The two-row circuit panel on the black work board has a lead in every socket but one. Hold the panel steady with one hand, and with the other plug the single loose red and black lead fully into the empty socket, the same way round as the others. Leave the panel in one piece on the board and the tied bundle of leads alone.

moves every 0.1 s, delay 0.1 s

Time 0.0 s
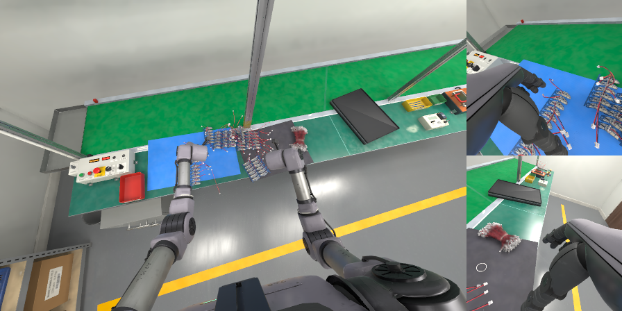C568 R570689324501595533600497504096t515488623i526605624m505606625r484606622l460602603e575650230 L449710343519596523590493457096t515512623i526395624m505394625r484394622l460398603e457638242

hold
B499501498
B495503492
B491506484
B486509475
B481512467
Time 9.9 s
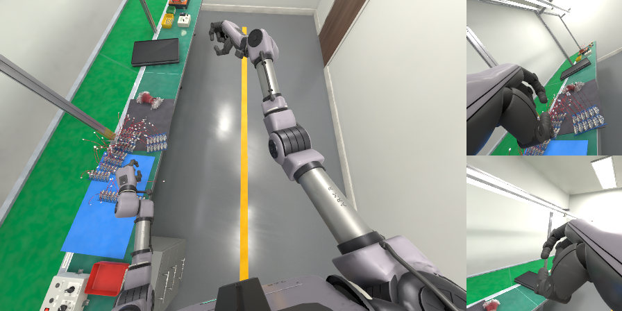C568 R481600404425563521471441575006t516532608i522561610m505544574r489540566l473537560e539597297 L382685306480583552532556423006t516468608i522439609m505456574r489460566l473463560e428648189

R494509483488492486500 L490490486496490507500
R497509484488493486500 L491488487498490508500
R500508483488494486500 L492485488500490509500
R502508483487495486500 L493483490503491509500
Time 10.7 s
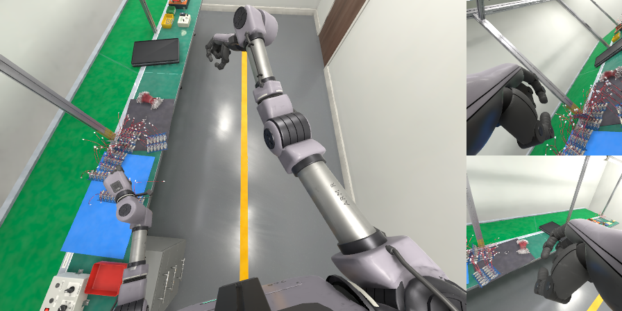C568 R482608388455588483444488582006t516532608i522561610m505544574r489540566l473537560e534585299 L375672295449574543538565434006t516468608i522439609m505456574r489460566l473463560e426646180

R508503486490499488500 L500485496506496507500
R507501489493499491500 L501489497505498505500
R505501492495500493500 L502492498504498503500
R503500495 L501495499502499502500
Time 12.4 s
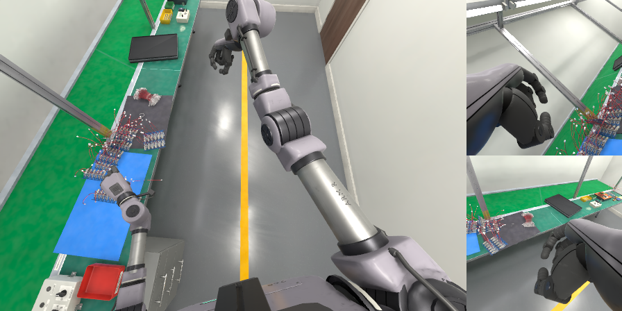C568 R487610381471591470443509581006t516532608i522561610m505544574r489540566l473537560e531579300 L375666294439564547535575443006t516468608i522439609m505456574r489460566l473463560e426644178

R500522500e500521500 L500522500e500521500
R500520500e500521500 L500520500e500521499
R500520500e500520500 L500520500e500521499
R500521500e500521500 L500521500e500521499
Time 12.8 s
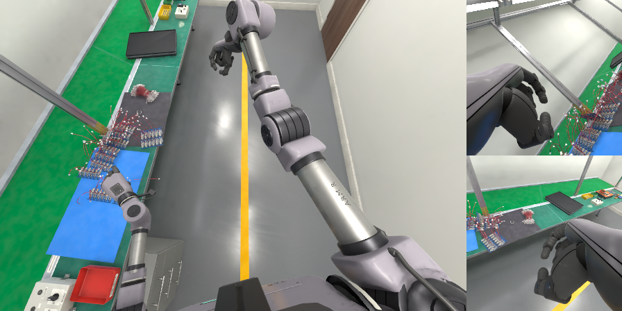C568 R486610381471591470443509581006t516532608i522561610m505544574r489540566l473537560e532579300 L375667294439564547535575443006t516468608i522439609m505456574r489460566l473463560e426644178

R500521500e500521500 L500522500e500521500
R500521500e500521500 L500521500e500521499
R500521499e500521500 L500521500e500521499
R500521500e500521500 L500521500e500521499
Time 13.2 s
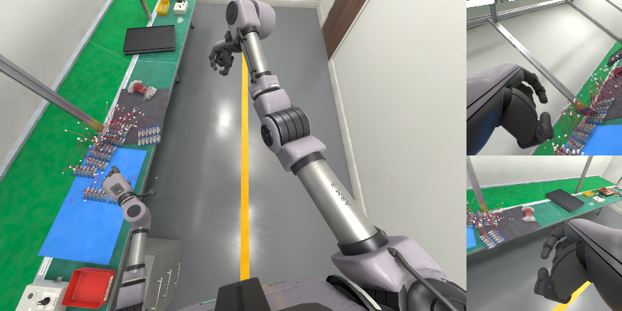C568 R487611381471591469443509581006t516532608i522561610m505544574r489540566l473537560e531579300 L375667294439564547535575443006t516468608i522439609m505456574r489460566l473463560e426644178

R500521500e500521500 L500521500e500521499
R500520500e500520500 L500520500e500521499
R500521500e500520500 L500521500e500520500
R500520500e500520500 L500520500e500520499
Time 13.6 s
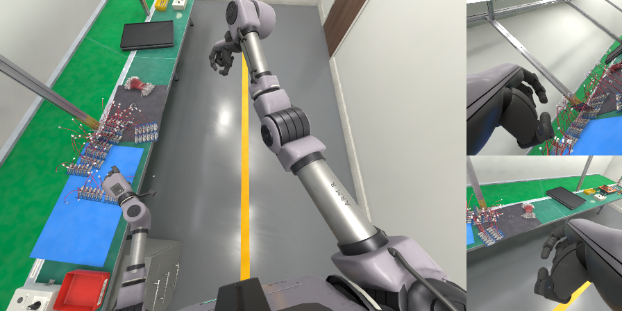C568 R486611381471591469443509581006t516532608i522561610m505544574r489540566l473537560e532579300 L375667294439564547535575443006t516468608i522439609m505456574r489460566l473463560e426644178

R500519500e500519500 L500518500e499520499
R500520500e500520500 L500520500e499521499
R500521500e500521500 L500521500e500521500
R500520500e500520500 L500520500e500520500
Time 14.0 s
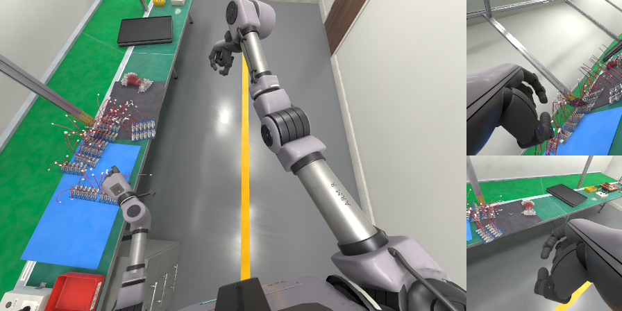C568 R486611381471591469443509581006t516532608i522561610m505544574r489540566l473537560e532580300 L375667294439564547535575443006t516468608i522439609m505456574r489460566l473463560e426645178

R500521500e500521500 L500522500e500521500
R500520500e500521500 L500521500e500521500
R500521500e500521500 L500521500e500521500
R500521500e500521500 L500521500e500521500
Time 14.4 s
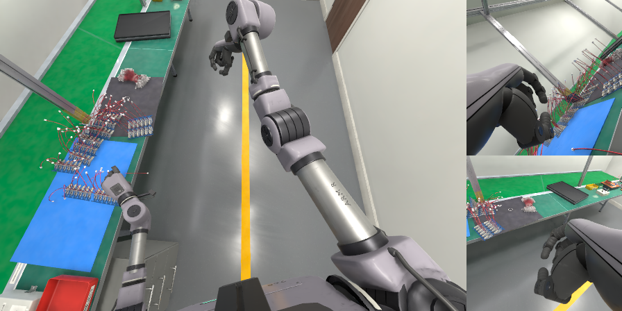C568 R486610381471591469443509581006t516532608i522561610m505544574r489540566l473537560e531580300 L375667294439564547535575443006t516468608i522439609m505456574r489460566l473463560e426644178

R500522500e500521500 L500521500e500521500
R500521500e500520500 L500520500e500521499
R500521500e500521500 L500521500e500521500
R500520500e500521500 L500521500e500521500
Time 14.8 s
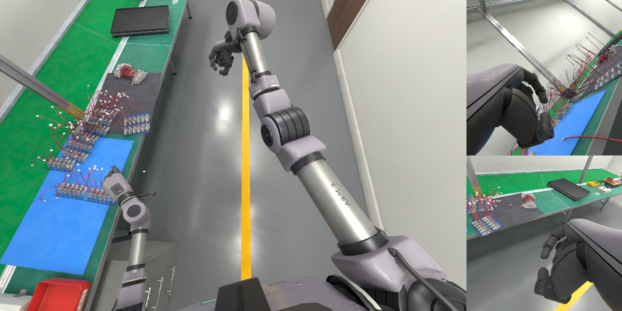C568 R486611381471591469443509581006t516532608i522561610m505544574r489540566l473537560e532579300 L375667294439564547535575443006t516468608i522439609m505456574r489460566l473463560e426644178

R500520500e500521500 L500520500e500521499
R500522500e500521500 L500521500e500522500
R500521500e500521500 L500521500e499521500
R500520500e500521500 L500521500e500521500
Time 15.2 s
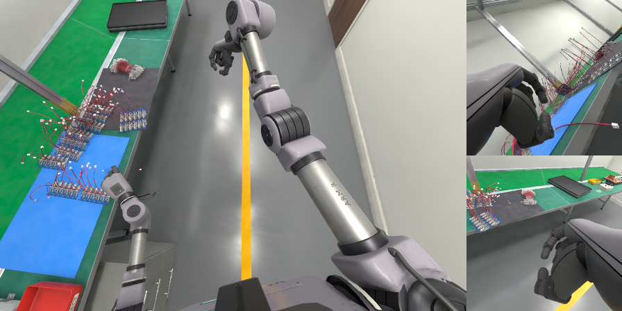C568 R486611381471591469443509581006t516532608i522561610m505544574r489540566l473537560e532579300 L375667294439564547535575443006t516468608i522439609m505456574r489460566l473463560e426644178

R500517500e500519500 L500518500e499521499
R500514500e500517501 L500514500e499520499
R500510500e500512501 L500510500e499514499
R500506500 L500506500e500507500
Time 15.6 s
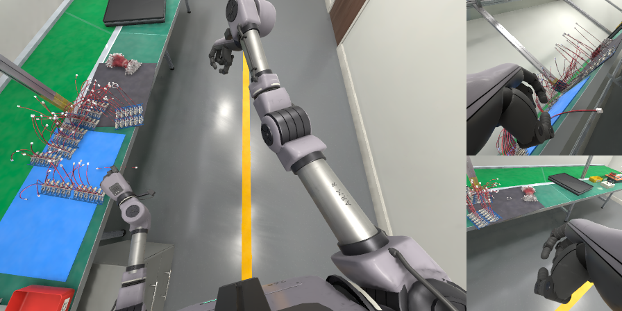C568 R486609381471591469443509581006t516532608i522561610m505544574r489540566l473537560e531579300 L375665294439564547535575443006t516468608i522439609m505456574r489460566l473463560e426644178

hold
hold
L503505507500501501500
L506510514500501502500
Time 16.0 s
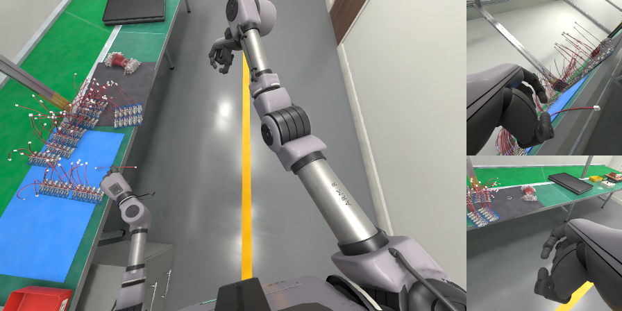C568 R487609381471591470443509581006t516532608i522561610m505544574r489540566l473537560e531580300 L375665294439564547535575443006t516468608i522439609m505456574r489460566l473463560e426645178

L507514519500501502500
L506515520500502502500
L502513516500502503500
L498510510500502503500
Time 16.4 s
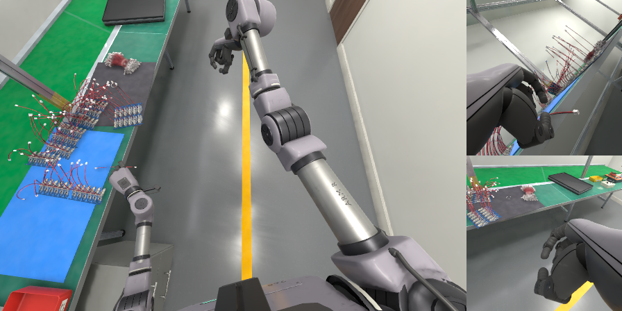C568 R487609381471591470443509581006t516532608i522561610m505544574r489540566l473537560e531580300 L377671302438562548531576443006t516468608i522439609m505456574r489460566l473463560e428647185

L497506505
hold
hold
hold
L497504502499498501500t500499500i500501500
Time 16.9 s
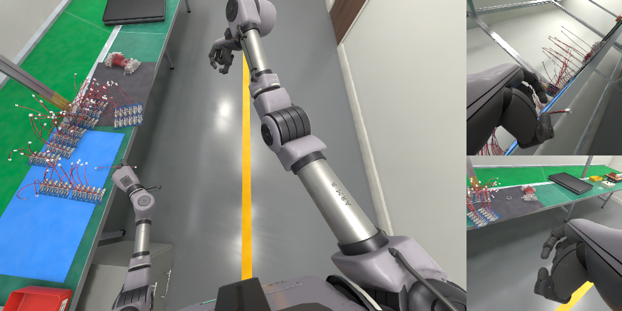C568 R486609381471591470443509581006t516532608i522561610m505544574r489540566l473537560e531580300 L376673304437561549529576442006t516468608i522439609m505456574r489460566l473463560e428647188

L494507504499496502500
L494507506500496502500
L494505505500497501500
L496503502
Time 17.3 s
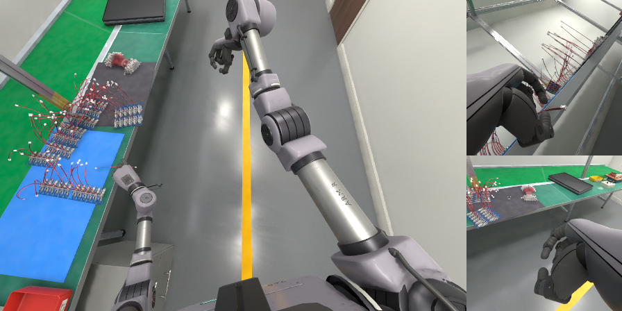C568 R487609381471591470443509581006t516532608i522561610m505544574r489540566l473537560e531580300 L374675305434559546530577443004t516467608i522440609m505456574r489460566l473463560e428648191

hold
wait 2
Lt500499500i500501500
Lt500496500i500504500
Li500504500
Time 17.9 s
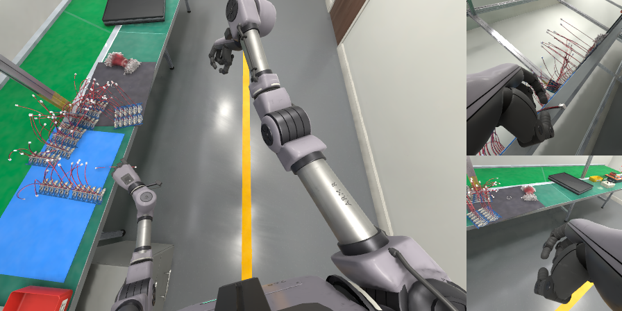C568 R486609381471591470443509581006t516532608i522561610m505544574r489540566l473537560e531580300 L374675305433559545530577443004t516467608i522440609m505456574r489460566l473463560e428648192

Lt500496500i500504500
Lt500497500i500505500
Lt500497500
Lt500497500i500505500
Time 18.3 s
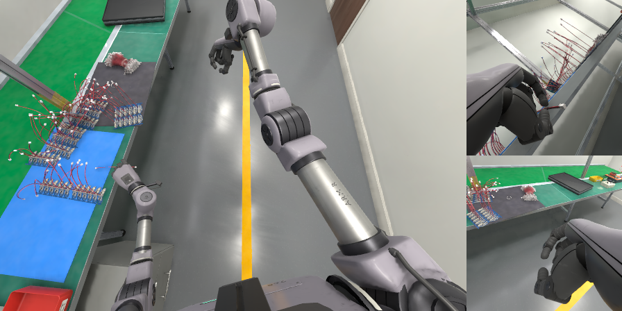C568 R487609381471591469443509581006t516532608i522561610m505544574r489540566l473537560e531580300 L374675305433559545530577443000t516463609i522445609m505456574r489460566l473463560e428648192

Lt500496500
Lt500496500
Lt500498499i500502499r500500499
Lt501496497i500505497m500500497r500500497l500500498
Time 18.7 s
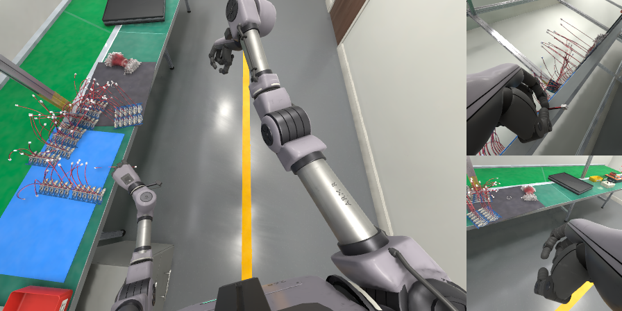C568 R487609381471591469443509581006t516532608i522561610m505544574r489540566l473537560e531580300 L373675305433559545530577443000t515460609i521449610m505456574r489460566l473463560e428648192

Lt501496497l500500497
Lm500500497r500500497
Lm500500497r500500497l500500497
Lm500500497r500500497
